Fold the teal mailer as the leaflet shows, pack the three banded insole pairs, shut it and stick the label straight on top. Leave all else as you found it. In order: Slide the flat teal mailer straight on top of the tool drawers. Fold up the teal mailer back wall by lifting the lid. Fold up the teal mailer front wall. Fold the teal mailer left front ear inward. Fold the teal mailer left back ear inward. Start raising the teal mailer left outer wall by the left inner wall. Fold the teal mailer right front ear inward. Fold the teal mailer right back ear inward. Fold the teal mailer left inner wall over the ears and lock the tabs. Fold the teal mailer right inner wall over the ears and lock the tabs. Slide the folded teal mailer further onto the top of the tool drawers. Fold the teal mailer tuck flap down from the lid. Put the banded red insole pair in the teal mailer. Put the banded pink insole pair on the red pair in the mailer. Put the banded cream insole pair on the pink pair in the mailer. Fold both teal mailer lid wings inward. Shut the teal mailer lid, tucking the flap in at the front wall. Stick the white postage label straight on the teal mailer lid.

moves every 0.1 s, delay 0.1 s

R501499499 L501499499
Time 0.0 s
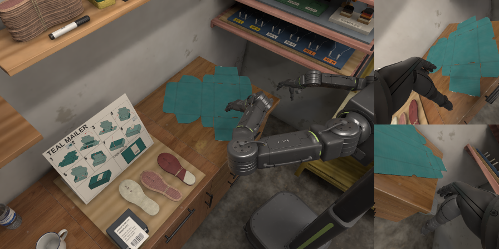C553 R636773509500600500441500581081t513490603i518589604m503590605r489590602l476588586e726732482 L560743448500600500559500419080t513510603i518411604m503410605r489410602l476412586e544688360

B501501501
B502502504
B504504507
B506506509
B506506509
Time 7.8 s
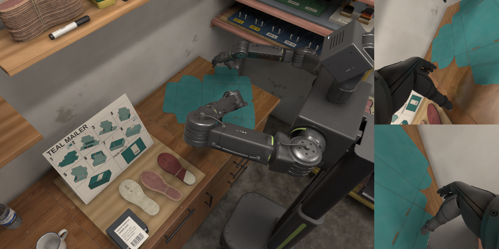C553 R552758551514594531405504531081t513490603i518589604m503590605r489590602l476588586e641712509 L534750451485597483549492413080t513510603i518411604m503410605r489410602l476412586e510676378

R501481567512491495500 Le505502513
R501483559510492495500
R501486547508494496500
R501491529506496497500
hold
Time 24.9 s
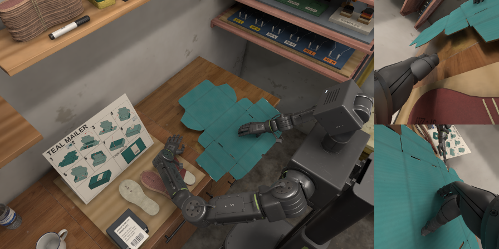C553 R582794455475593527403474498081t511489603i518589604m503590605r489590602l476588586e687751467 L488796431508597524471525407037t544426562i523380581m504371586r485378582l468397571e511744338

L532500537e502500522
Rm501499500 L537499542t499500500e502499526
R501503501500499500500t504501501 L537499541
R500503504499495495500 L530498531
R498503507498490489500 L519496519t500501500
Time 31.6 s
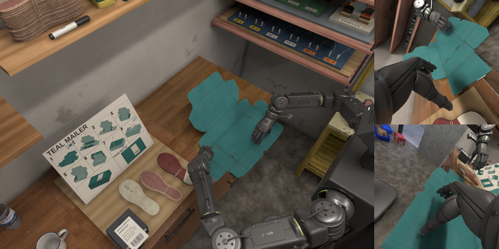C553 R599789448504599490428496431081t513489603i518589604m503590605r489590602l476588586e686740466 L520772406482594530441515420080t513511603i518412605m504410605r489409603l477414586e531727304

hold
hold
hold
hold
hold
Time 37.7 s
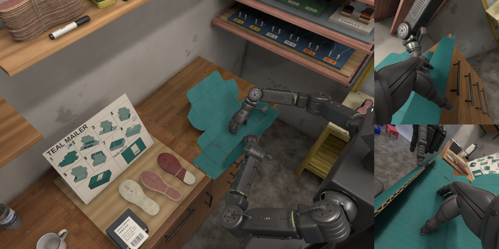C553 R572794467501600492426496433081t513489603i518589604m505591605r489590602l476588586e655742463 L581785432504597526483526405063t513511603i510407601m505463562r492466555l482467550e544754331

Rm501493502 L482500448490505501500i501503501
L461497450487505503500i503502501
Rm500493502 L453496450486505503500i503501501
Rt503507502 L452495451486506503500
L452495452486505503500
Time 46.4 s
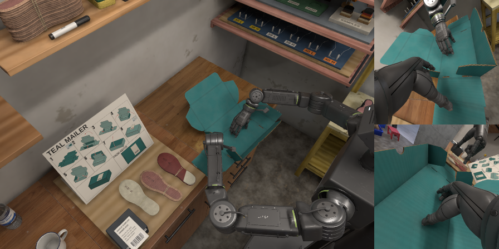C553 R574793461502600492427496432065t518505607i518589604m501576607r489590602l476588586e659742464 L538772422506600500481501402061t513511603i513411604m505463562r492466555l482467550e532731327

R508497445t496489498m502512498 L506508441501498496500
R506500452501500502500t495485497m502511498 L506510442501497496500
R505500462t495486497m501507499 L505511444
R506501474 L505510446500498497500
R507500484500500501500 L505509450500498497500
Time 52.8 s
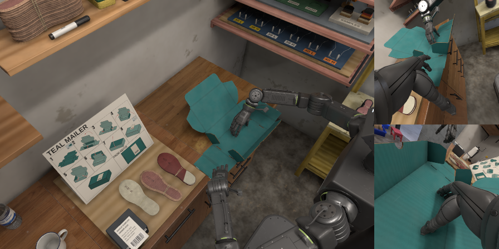C553 R574794464502600492429496430081t513489603i518589604m503591605r489590602l476588586e656742463 L541778381514599504487506401080t517518600i522381583m504411596r488420593l476429581e538727284

Rt499510502 Lm500493500r499491499l498491498
Rt499509502 L502506496m500495500r500493500l499493499
Rt499509502 L508516487500501499500m500495501r500495500l499495500
R501515501t498508502m497495502 L514527476500501498500m500495500r500495500l499496500
Rt498507501 L519536468501502497500m500495500r500495500l499496500
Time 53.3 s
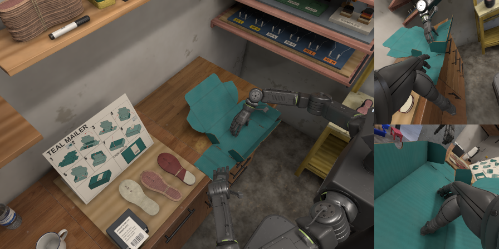C553 R574794464502600492429496430081t513489603i518589604m504590605r489590602l476588586e656742463 L543781378515599504487506401080t517518600i522380582m504399596r488407592l473417580e538727283

Rt498506501 L519544468m500495500r500496500l499496500
Rt498506500 L516551474500501498500m500496500r500496500l499496499
Rt498505500 L510554485500501498500m500496500r499496500l499496499
L504551495m500495499r499496500l499496499
Rt498506501 L497539506m500495499r499496499l499497499
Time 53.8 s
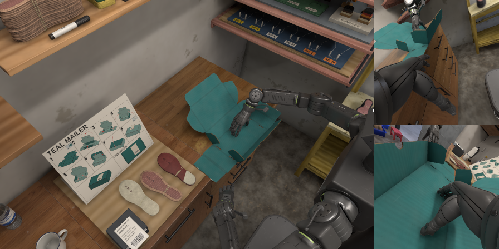C553 R574794464502600492429496430081t513488602i518589604m503591605r489590602l476588586e656742463 L549801366518598505485508401080t517518600i522380582m504392596r487399592l472410579e543728276

L489522517m500495499r500496499l499497499e494515518
Rm497494501 L483509525m500496499r500496499l499497499
L479502530m500496499r500496499l500497499
L482491526m500495498r500496499l500497499
Rm497494502 L488476517m500496498r500496499l499497499
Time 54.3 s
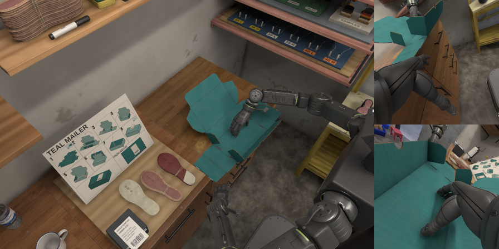C553 R574794464502600492429496430081t513488602i518589604m503590605r489590602l476588586e656742463 L544808374519598505485508401080t517518600i522380582m504384594r486393590l470405577e541736283

L495461510501502501500m500496498r500496499l499497498
L499452508503506500500m500496498r499496498l499497498
L502450512505510499500m500496498r498495497l499497498
L505451519506512498500m500496497r497494495l499497498
Rm498493502 L510455526506513498500m500496497r497493494l499497498
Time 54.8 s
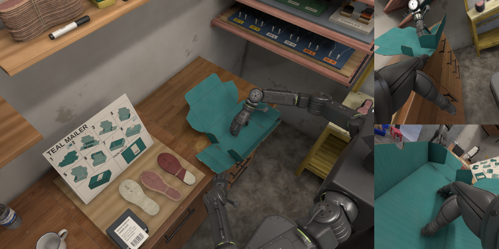C553 R574794464502600492429496430081t512488602i518589604m502590605r489590602l476588586e656742463 L543791378519598507477511403080t517518600i522380582m504377591r486387589l469400574e539732284

L514459532507513498500m500496497r497493493l499497497
Rm499493502 L520467538507513497500m500497497r499494495e489503528
L524476542507513497500m500497498r502496497
Rm499493503 L526484543505511497500r505499500
L527492542504509498500r506500501
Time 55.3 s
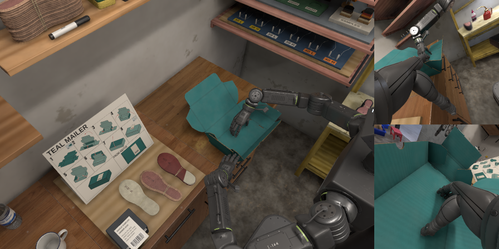C553 R574794464502600492429496430081t512488602i518589604m502590605r489590602l476588586e656742463 L551776392524596512460521411080t517518600i522380582m504371586r484380583l468397571e536732293

Rm499492503 L518495527r506500501
Rt498506501 L500495505m499497496
Rm499492502 L481491483m498496494r500497497
Rt498506501m499492502 L469487469m497496494r496494493
L467482467m497496494r491493491
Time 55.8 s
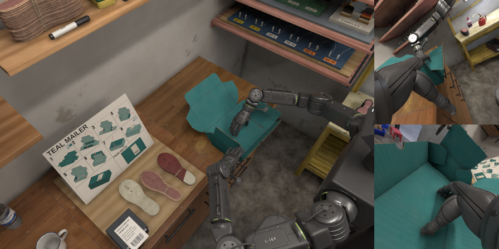C553 R574794464502600492429496430081t513488602i518589604m503591605r489590602l476588586e656742463 L553772397526596513455524414080t517518600i522380582m504369584r489380584l468396571e534734301

L471477471m497496494r489495492
Rm500491502 L480478481m498496494r491497494
L489486491m501499498r499499498
Lm502502502r505501502
Lm502503504r507502503
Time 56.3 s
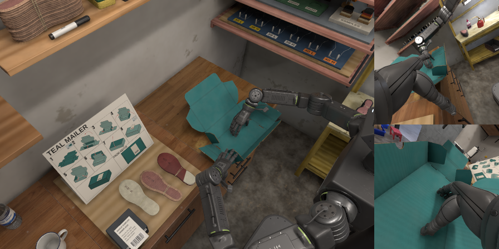C553 R573794464502600492429495430081t513488602i518589604m503590605r489590602l476588586e656742463 L544764387526596514455525414080t517518600i522380582m502367580r479374576l468396571e535729291

Lm501500501
hold
hold
Lt499498501i499506507m500504504r500498498
Lt498496502i497516515m500515514r501505505l502502503
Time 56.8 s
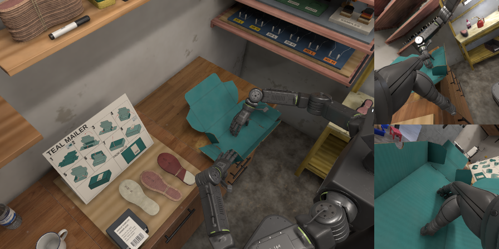C553 R573794464502600492429495430081t513488602i518589604m503590605r489590602l476588586e656742463 L544764387526596513455524414080t517518600i522380582m503369583r485378582l468396571e535729291

Rt497507501 Lt497494503i496524519m500525518r503519515l504507508
Rm500491501 Lt497494502i497523515m500532516r504526518l507513513
Rm500490501 Li498516508m500524509r503523513l507514511
Lm500514504r502514506l505508506
Lm500507501r501508503l502504503
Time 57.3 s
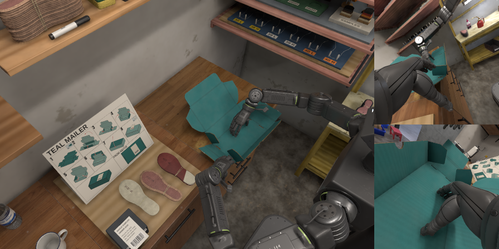C553 R573794464502600492428496430081t513488602i518589604m503590605r489590602l476588586e656742463 L544764387526596513455524414080t513511603i518409603m503405605r489405600l475411585e535729291

Rt497507501
hold
Rm500490503
hold
hold
Rt496507501
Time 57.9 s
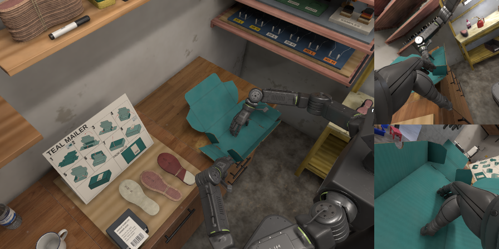C553 R573794464502600492428496430081t513488602i518589604m503590605r489590602l476588586e656742463 L544764387526596513455524414080t513510603i517411604m503410605r489410602l476412586e535729291

Rm500489502
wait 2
Rm500489503
hold
R504508500 L501500507500501501500
R506492500 L505500521499501502500
R509470501m500488502 L510499537498502504500e490503534
R512445501t500503501e516470516 L515498551498502506500e488503549
R523434501500502500500t503497501m500504499e528458521 L519496558498503508500e489502559
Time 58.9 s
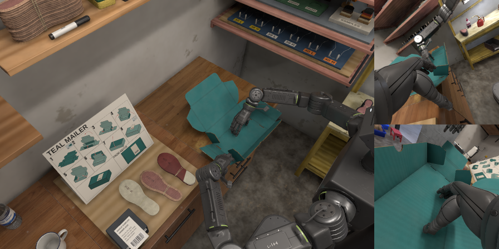C553 R574791465503600491429496430079t510494603i518589604m503582607r489590602l476588586e658741464 L544765393525596512454523414080t513510603i517411604m503410605r489410602l476412586e534730296

R544447501502507499500m500509498e549461520 L521496562498503509500e492501567
R563469504503511499500t502496500m500509498e569471513 L520496565498503509500e496499571
R576488506503514498500e580480504 L520497567498502509500
R581498507503515498500e586484494 L520498567498502508500
R583502507503516498500e585480486 L520501565498502508500
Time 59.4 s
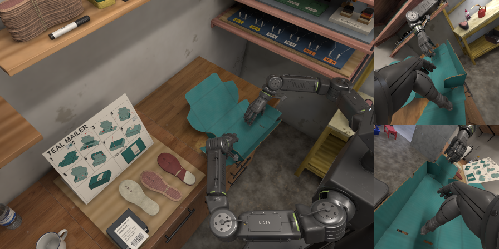C553 R593772466502600495422499438081t512490603i518589604m503589605r489590602l476588586e681727471 L552764419514599507448514416080t513510603i517411604m503410605r489410602l476412586e531730324

R583503506504516498500e582472479 L519507562498503508500
R582503506504516498500 L518517555499502507500
R578503505504515498500 L517529545499502506500
R568502504503513498500 L515544531
R552501503503510499500 L512552520
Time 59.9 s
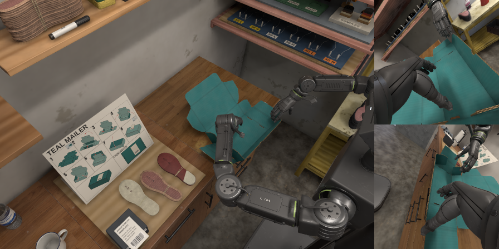C553 R627774470504600500409503458081t512489603i518589604m503589605r489590602l476588586e715714461 L560768445504600503444505418080t513510603i517411604m503410605r489410602l476412586e539729351

R531500501 L509552511
L506542507
R503500499500501499500 L504526503
hold
hold
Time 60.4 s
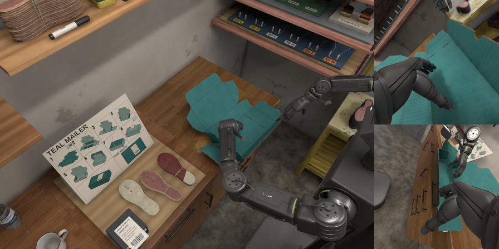C553 R641774471504600502406505467081t512489603i518589604m503589605r489590602l476588586e725706454 L564787451503600503443504418080t513510603i517411604m503410605r490410602l476412586e546738358

hold
hold
hold
hold
L500499497
L501498495
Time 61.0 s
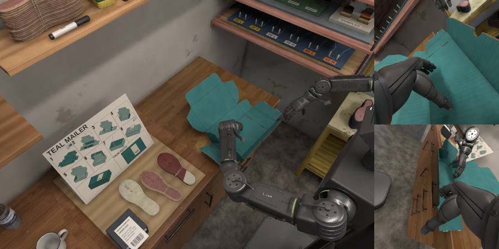C553 R641774471505600502406505467081t512489603i518589604m503589605r489590602l476588586e725706454 L564788451503600503443504418080t513510603i517411604m503410605r490410602l476412586e547738358

R500499498
hold
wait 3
Ri499500500m500492500r500497501
Ri497500500m500471494r500480500l501490505
Ri496500500m501454476r501451484l504464503
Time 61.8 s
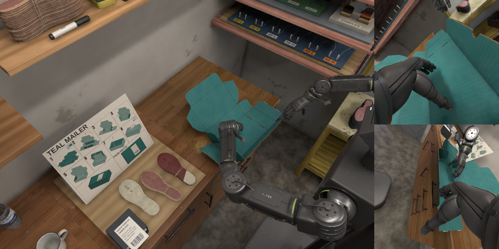C553 R641774471505600502406505467081t512489603i518589604m503587605r489589602l476588586e725706454 L565787450503600503443504418080t513510603i517411604m503410605r490410602l476412586e546738357

Ri496500500m502459464r502450462l506447484
Rm501478468r502468457l505458462
Rm500493484r501491473l502482463
Rm501498494l501498481
Rm500500495r500500498l500501494
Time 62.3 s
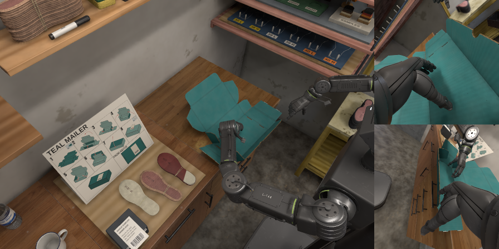C553 R641774471505600502406505467061t513489603i513589604m505537568r491533561l482531557e725706454 L565787450503600503443504418080t513510603i517411604m503410605r490410602l476412586e546738357

Rr500500498l500501497
R500501498m500500497 L500502498
R500509498r500500498 L501512499
R500517498r500500498 L502522499e506508504
R500522499 L502527500
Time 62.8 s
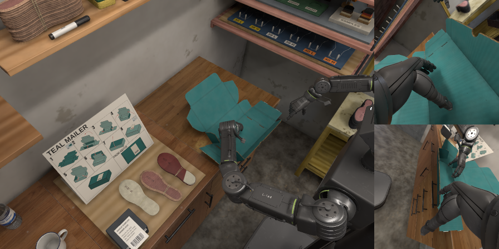C553 R641775471505600502406505467061t513489603i513589604m505537562r491533558l482533550e725706454 L565789450503600504443504418080t513510603i517411604m503410605r490410602l476412586e546739357

R499522500 L501525499
R496519502r500501499 L501516499
R492514505
R488508512 L499513497500500500500t501497501
R482503518 Lt502496502
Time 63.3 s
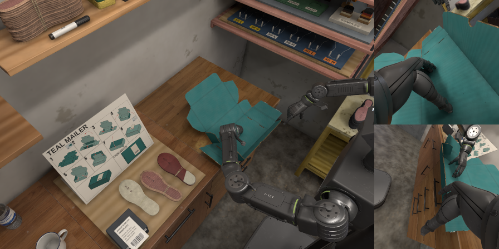C553 R640783471505600502406505467061t513489603i513589604m505536562r491534556l482533550e722710457 L566794451502600504443504418080t511513602i517411604m502410605r490410602l476412586e548741359

R472498523 L498513497
R462496523 Lt502495502
R457494516 Lt503494502m501500502
R456495507
R457497495e471514512 Lt503493502m501500502
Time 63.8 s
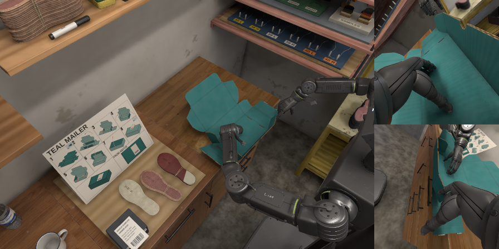C553 R629783480505600501406505467061t512489603i513588604m505536562r491534555l482533550e713718463 L565794451501600504444504418080t512513602i517411604m503410604r490410602l476412586e548741358

R460501486
R465504477
R472506470 Lt503492503
R482507466i500502499
R491509465i500503499 Lt503491503m500501502
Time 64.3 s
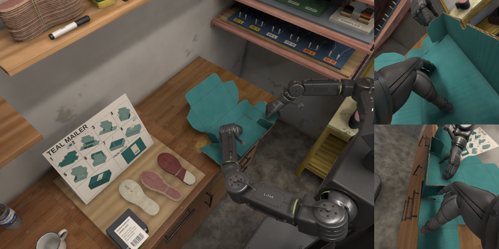C553 R613784474505600502406506467061t513489603i513588604m505536562r491534555l482533550e702724467 L565794451502600504444504418080t512513602i517411604m504410605r490410602l476412586e548741358

R498511469
R502511476
R503507486 Lt502491502m500502501
hold
R500501498i501500500 Lt503491503
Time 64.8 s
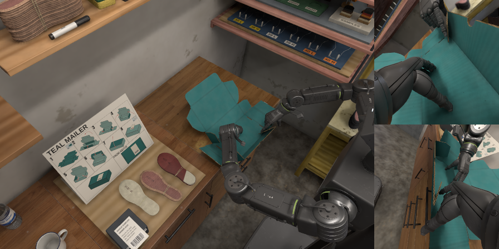C553 R611788462505600502406505467062t513489603i512590603m505536562r491534555l482533550e701726466 L565794451502600504443505418080t512512603i517411604m504409606r490410602l476412586e548741358

Lt503490503m500502501
Ri501499500 Lt503489503
Lm500503501
Lt503489503
R499501501 Lt503488503
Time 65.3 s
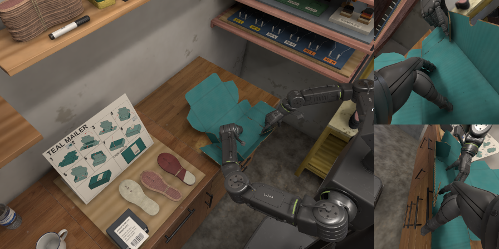C553 R611788462505600502406505467061t512489603i513590603m505536562r491534555l482533550e702726466 L565794451502600504443504418080t513512603i517411604m504409605r490410602l476412586e548741359

Ri501499500
Ri501497501 Lt503487503
Ri500496501 Lm500504502
Ri500494502 Lt503486503
Ri500494502 Lt503487503
Ri500494502
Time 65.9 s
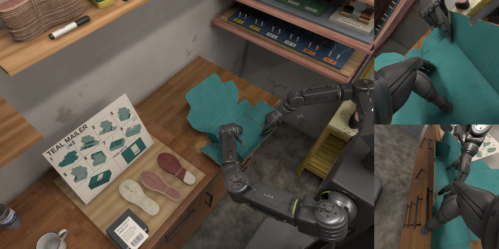C553 R611788462505600502406505467060t512489603i513586604m505536562r491534555l482533550e702726466 L565794451501600504443504418080t513512602i517411604m504409605r490410602l476412586e548741359

Ri501494501 Lt503489503m500505502
R498494504i501495501
R497481513 Lt502491502m500506502
R495465524 Lt502491502
R494452534i500499501 Lt502492502
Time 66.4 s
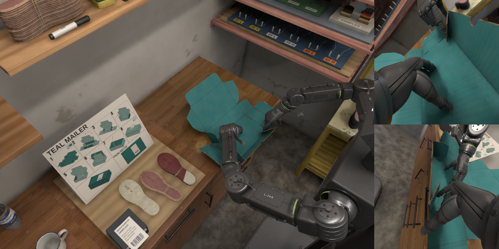C553 R611785464505600502406505467056t513489603i513579606m505536562r491534555l482533550e701725467 L565794451502600504443504418080t513512602i517411604m504409605r490410602l476412586e548741359

R492454544500501500500i499506499 Lt502493501
R489467558500503500500i499509498 Lt502494501m500506502
R485484569500505500500i499509498e472501508
R481497575500507500500e461504509 Lm500507502
R475507574500508500500
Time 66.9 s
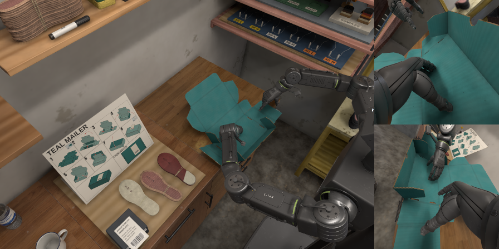C553 R607770487505600501405505470061t513489603i512588604m505536562r491534555l482533550e696722469 L565794451501600504443504418080t512513602i517411604m503409605r490410602l476412586e548741359

R468517569501510500500
R465523561501511500500 Lm500507502
R466525551502511499500
R473528536502508499500
R483536519
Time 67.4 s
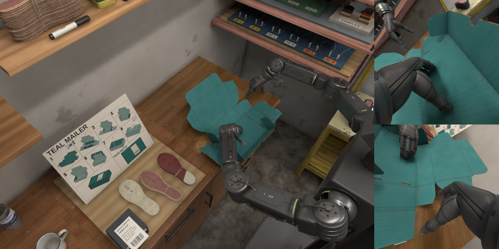C553 R595777514505600499401505484060t513489603i512587604m505536562r491534555l482533550e672727471 L565794451502600504443504418080t513513602i517411604m504410605r490410602l476412586e548740359

R494539505 Lm499508502
R502533496
R510518491501501500500
R520505484e540501505
R528494475500501500500
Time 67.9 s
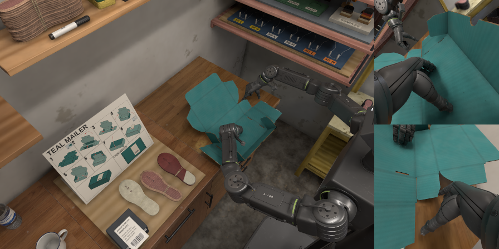C553 R594789515505600501401505486060t513489603i512587604m505536562r491534555l482533550e664732469 L565794451502600504443504418080t513513602i517411604m503410605r490410602l476412586e548740359

R533488463500501500500
R529486455i502501500
R518487454
R503490457499501499500i502502500 Lm500508502
R488492463 Lm500509502
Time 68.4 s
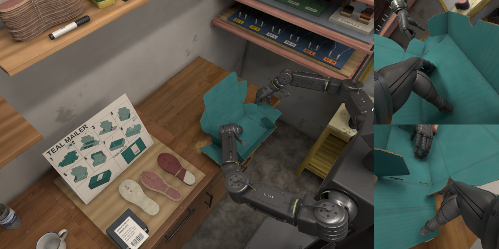C553 R605784499505600502401505488061t513489603i512589604m505536562r491534555l482533550e688728470 L565794451502600504443504418080t512513602i517411604m503410605r490410602l476412586e548741358

R477495467499501500500i502501500
R468498473499501500500
R463503478i501502499e472504503
R462509485i501502499e468507502
R466514492
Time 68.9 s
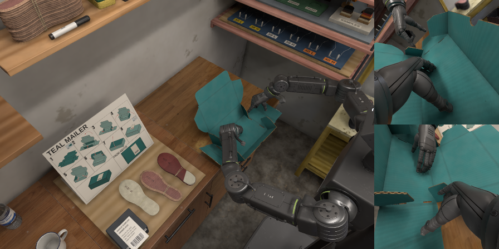C553 R594783487505600500401505490060t513489603i514587604m505536562r491534555l482533550e686729470 L565794451502600504443504418080t512513602i517411604m503410605r490410602l476412586e548741359

R472516497i500504498
R480514500i500505498
Ri500506498
hold
R499502500i499506498 Lm500510503
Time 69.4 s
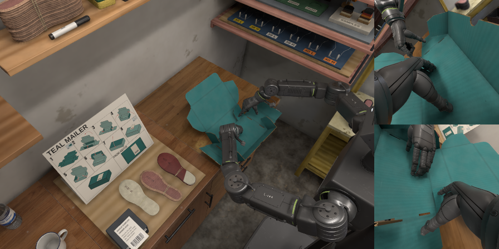C553 R584788486505600500401505490061t512489603i514589604m505536562r491534555l482533550e675732470 L565794451502600504443504418080t512513602i517411604m503410605r490410602l476412586e548741359

hold
Ri499502499
Lm500510502
R499500501i499501499
R505491501i499500500
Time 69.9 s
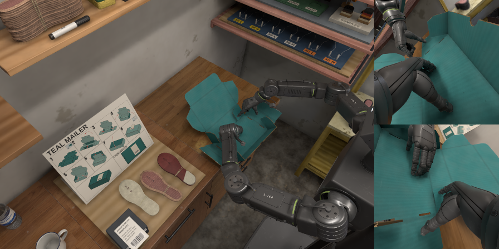C553 R585788486505600500401505490062t512489603i513591603m505536562r491534555l482533550e675732470 L565794451502600504443504418080t512513602i517411604m503410606r490410602l476412586e548741358

R515477500
R522460502500498500500
R524447505500495500500
R515450509501486501500i500499500
R501464512501476502500
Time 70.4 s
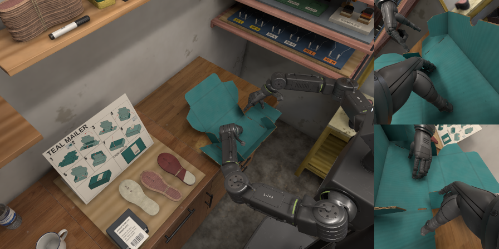C553 R592774487505600501401505487062t512489603i512591603m505536562r491534555l482533550e682727471 L565794451502600504443504418080t512513602i517411604m503410605r490410602l476412586e548741358

R488482514502468504500
R481493514502464504500
R481497513502465504500e456498499
R482498512502468504500e455490499
R487498509502476503500e467487498 Lm500511501
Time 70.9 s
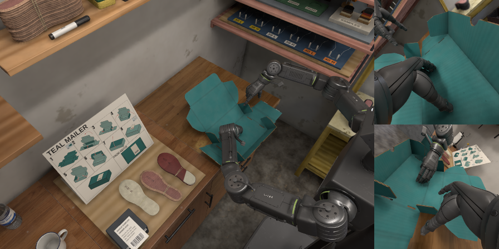C553 R587767493498600504417501444061t512489603i512589603m505536562r491534555l482533550e672726471 L565794451502600504443504418080t513513602i517411604m504410605r490410602l476412586e548741358

hold
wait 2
R499500500500500500500
Lm500511502
hold
Lt501493502
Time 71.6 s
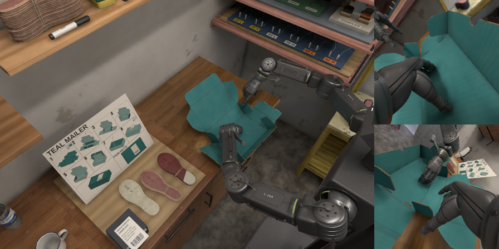C553 R584767495495600505428500431061t512489603i512590603m505536562r491534555l482533550e663723471 L565794451502600504443504418080t513514602i517411604m503410605r490410602l476412586e548740359

Ri501500501m500500501 Lm500511503
Ri502500501m500501510r500500503l500499501
Ri504499501m499510527r500501521l501497511
Ri504499501m498535539r498522543l499508532 Lt501493501
Ri503500500m499546531r497548542l495535539
Rm500538514r497549524l493553524
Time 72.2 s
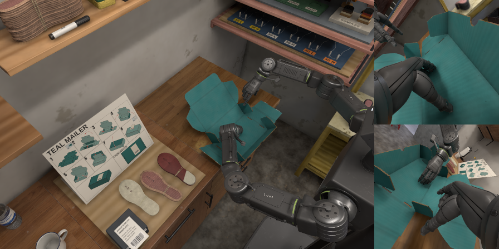C553 R584767495495600505428500431071t512489603i516588605m504556599r490542590l483533574e663723471 L565794451502600504443504418080t512513602i517411604m503410605r490410602l476412586e548741358

Rm500523502r500535504 Lt501492502
Rm500511500r501516498l499524494
Rl500510495
Lt501491502
Rt500505501i500496500m500495499r500495500l500494503 L499506497
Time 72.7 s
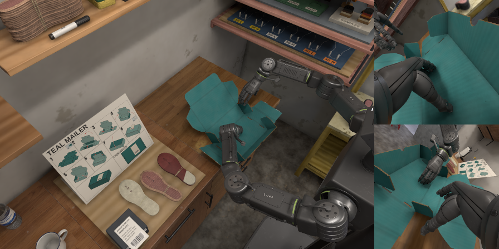C553 R584767495495600505428500431081t513489603i517586605m504589606r489589602l476587587e663723471 L565794451502600504443504418080t512513601i517411604m503410605r490410602l476412586e548741358

Rt500510501i500491500m500489499r500489500l501490505 L498491495
Rt500513501i501491500m500488500r500488500l501490504 L496470494m500512502
Rt500513500m500487500r500489500l500489502 L496446493
R501498496t500512500i500493499m500488500r500488500l500489501 L495429490t500502501m500495499e481467491
Rt500512500i500490499m500488500r500488500l500488500 L494426486501499499500t500504500m500491498e481465489
